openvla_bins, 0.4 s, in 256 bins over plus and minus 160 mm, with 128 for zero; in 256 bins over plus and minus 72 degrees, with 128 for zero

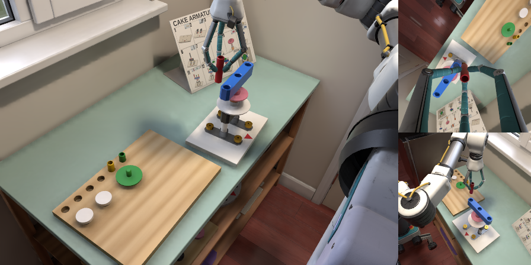R 58 -185 926, -7 73 68, -90 -34 28, 16, tips 0 -14 198, 13 7 198, -12 7 199. Base. Camera 830, 7 -73 -69

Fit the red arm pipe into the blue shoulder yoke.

140 129 138 128 128 128 2 128 128 128 128 128 128 128 128 128 128 128 128
